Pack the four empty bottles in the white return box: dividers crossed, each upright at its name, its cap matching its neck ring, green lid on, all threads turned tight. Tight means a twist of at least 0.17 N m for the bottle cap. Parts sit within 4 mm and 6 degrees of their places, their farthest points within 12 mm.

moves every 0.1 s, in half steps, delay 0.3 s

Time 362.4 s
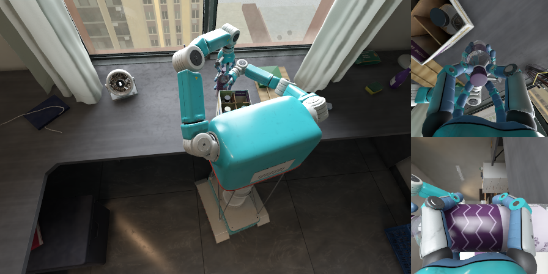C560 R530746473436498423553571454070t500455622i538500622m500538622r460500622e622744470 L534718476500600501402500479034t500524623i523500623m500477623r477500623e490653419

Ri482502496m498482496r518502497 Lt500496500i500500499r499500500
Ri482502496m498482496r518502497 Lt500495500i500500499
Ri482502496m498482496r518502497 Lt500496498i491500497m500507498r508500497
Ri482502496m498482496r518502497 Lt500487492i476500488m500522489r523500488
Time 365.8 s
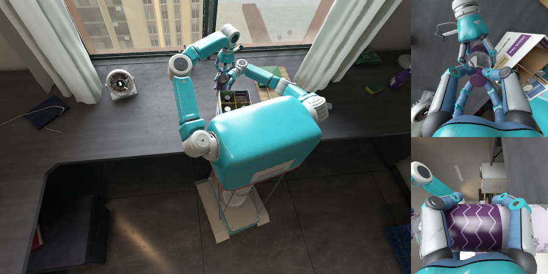C560 R530746473436499423554570454070t500455622i538500622m500538622r460500622e622743470 L534719476500600501597501474023t500515621i517500622m500478622r482500622e481672427

Ri482502496m498483497r518502497 L498498499501602503500i465497473m500537473r535497474
Ri482502496m498483497r518502497 L498498499502598501500i465497473r535497474
Ri482502496m498483497r518502497 L498498499500582500500i465497473r535497474
Ri482502496m498483496r518502496 L498498499499560502500i465497473r535497474
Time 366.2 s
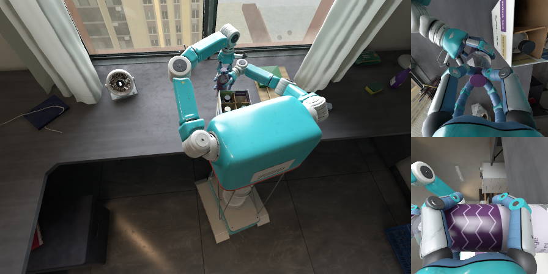C560 R530746473436499423554570453070t500455622i538500622m500538622r460500622e622743470 L534719476500600500552501415023t500515621i517500622m500478622r482500622e480675428

Ri482502496m498483496r518502496 L500498500499534502500t500479487i465497473r535497474
Ri482502496m498483496r518502496 Li465497473r535497474
R501496498500500500500i482502496m498483497r518502497 L499496497500492500500i465497473r535497474
Ri482502496m498483497r518502497 Li465496473r535496475
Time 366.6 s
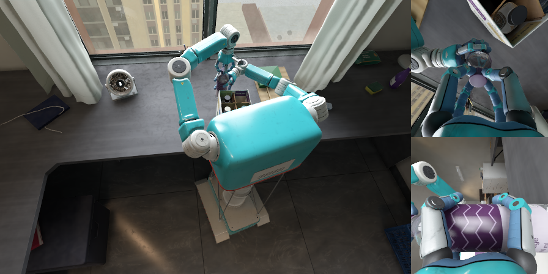C560 R530746473436498423554570453070t500455622i538500622m500538622r460500622e622744470 L534719476499600501501501400023t500515621i517500622m500478622r482500622e480677429

Ri482502496m498483497r518502497 Lt500480487i465496473m500537474r535496474
Ri482502496m498483496r518502496 Li465496473r535496474
Ri482502496m498483496r518502496 L501498498i465496473m500537473r535496474
Ri482502497m498483497r518502497 L501498498500506500500i465496473r535496474
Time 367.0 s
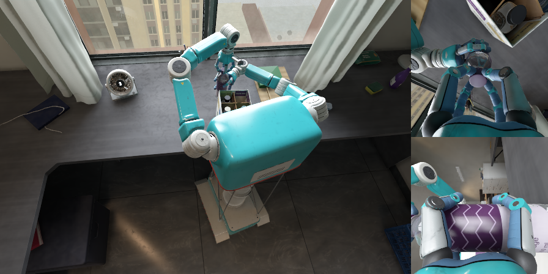C560 R530746473436498424554569453070t500455622i538500622m500538622r460500622e623744470 L534719476500600500503500400023t500515621i517500622m500478622r482500622e480677429

Ri482502496m499483497r518502497 L501498498500520500500i465496473r535496474
Ri482502496m499483497r518502497 L501498498500528500500i465496473r535496474
Ri482502496m499483497r518502497 L501498498500526500500i465496473r535496474
Ri482502496m499483497r518502497 L501496498500518500500i465496472r535496474
Ri482502497m499483497r518502497 L502496497500510500500t500480488i464496473m500537474r535496475
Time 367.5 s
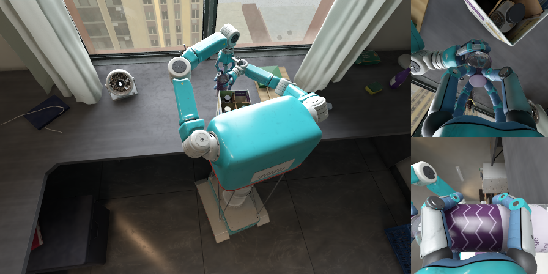C560 R530746473436498424554569453070t500455622i538500622m500538622r460500622e622744470 L534719476500600500496500400023t500515621i517500622m500478622r482500622e480678429

R499498497502496501500i483502497m499483497r518502497 Li464496473r535496474
Ri483502497m499483497r518503497 Li465496473r535496474
Ri483503497m498483497r518503497 L499498497i464496473r535496474
R502498497498498499500t500506500i491501499m499491499r510501499 Li464496473r535496475
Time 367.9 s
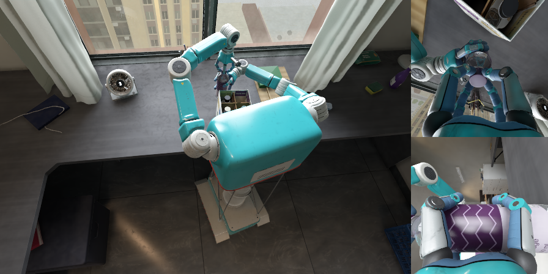C560 R530746473435498424553570452070t500455622i537500622m500538622r460500622e623744470 L534719476500600500484500401023t500515621i517500622m500478622r482500622e480678429

Rt500499500i499500500m500499500r500500501 Lt500481488i464496473r535496475
Rt500499500i501500500m500501500r499500500 Li464496472r535496474
R501496498t500498500i502500500m500502500r498500500 L501496498i464496472m500537473r535496474
Rt500498500i503500500m500503500r498500500 Li464496472r535495474
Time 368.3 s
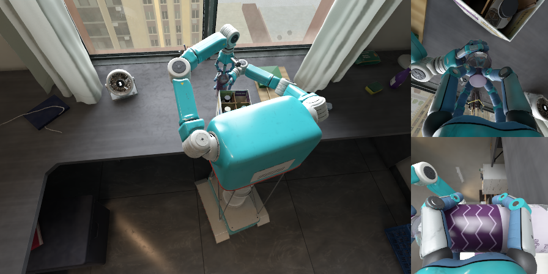C560 R530746473435498424553570452070t500455622i538500622m500538622r460500622e623744470 L534719476500600500484500401023t500515622i517500622m500478622r482500622e480678429

Rt500494500i510500500m500511500r492500500 Li464496472r535495474
Rt500485501i521500500m500522500r482500500 Li464495472r535495474
Rt500475499i532500498m500532498r472500498 Li464495472r535495474
Rt500479499i523500499m500523499r475500498 Li464495472r535495474
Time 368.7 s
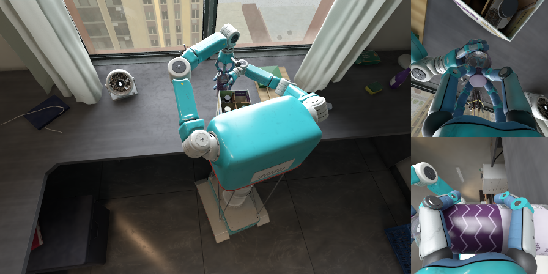C560 R530746473435498424554570452078t500450622i542500622m500541622r456500623e623744470 L534719476500600500483500401023t500515622i517500622m500478622r482500622e480678429

Rt500492500i511500500m500511500r488500500 Li464495472r535495474
Rt500502501m500501501r498500501 Li464495472r535495474
Rr503500501 Li464495472r535495474
Lt500481489i464495472r535495474
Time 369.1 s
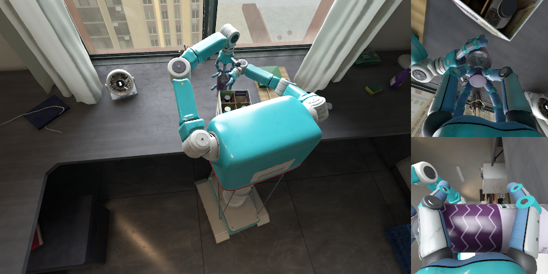C560 R530746473435498424554570452126t500427622i570500622m500570622r430500622e622744470 L534719476500600500482500402023t500515622i517500622m500478622r482500622e480678429

Rt500501500 Li464495472r535495474
Li464495472r535495474
Li464495472m500538472r535495474
Li464495472r535495474
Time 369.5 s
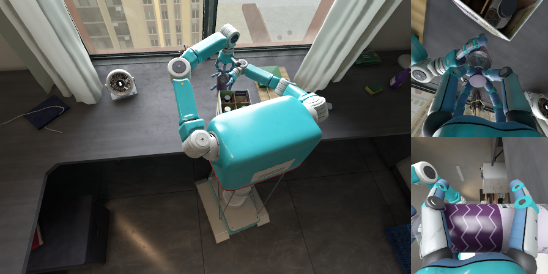C560 R530746473436498424554570453126t500429623i571500623m500571623r429500623e622744470 L534719476500600500482500402023t500515622i517500622m500478622r482500622e480678429

Li464495472r535495474
Li464495472r535495474
Lt500482489i464495472m500537473r535495474
Li464495472r535495474
Li464495472m500538472r535495474
Li464495472r535495474
Li464495472r535495474
R505498503 Li464495472r535495474
R512498511 Li464495472r535494474
R523496524 Li464495472r535494474
R535498540 Li464495472r535494474
R543498550 Li464495472r535494474
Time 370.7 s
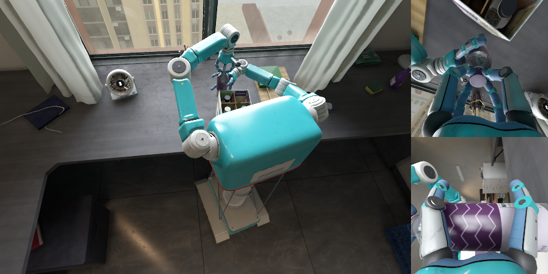C560 R530746473436498423554570453126t500429623i571500623m500571623r429500623e622744470 L534719476500600500482500402024t500515622i517500622m500478622r482500622e480678429

R546498553 Li464494472r535494474
R539498545 Li464494472r535494474
R528498532 Li464494472r535494474
R516498516 Li464494472r535494474
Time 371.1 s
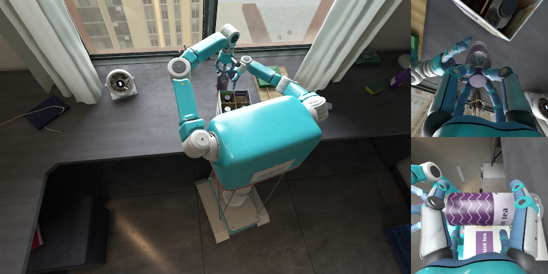C560 R538746483436498424554570452126t500429623i571500623m500571623r429500623e624741472 L534719476500600500482500402024t500515622i517500622m500478622r482500622e480678429

Li464494472r535494474
R503496499 Li464494472r535494474
Lt500483490i464494472r535494474
Li464494472r535494474
